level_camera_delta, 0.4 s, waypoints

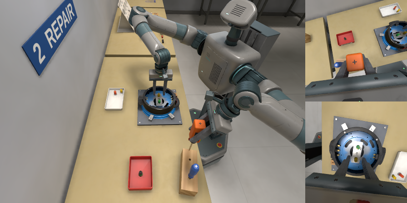R 64 734 743, 0 100 0, -100 0 -5, 47. L 182 585 360, -42 91 3, 8 0 100, 42. Base. Camera 839, 2 74 67, 100 -3 0

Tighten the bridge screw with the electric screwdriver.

R496462504469493494512 L460490600500482500490 B500500500
